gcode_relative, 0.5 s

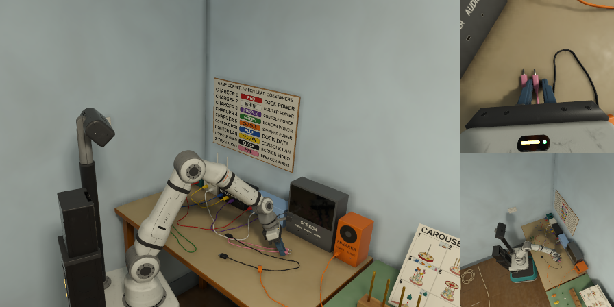R 621 -113 16, 33 -27 -90, -64 -77 0, 20. Base. Camera -265 -1194 970, 46 81 -36, 87 -49 3

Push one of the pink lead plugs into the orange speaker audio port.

G91 G1 X0.2 Y-0.8 Z-2.3 A0.0 B0.0 C0.0 S0.0
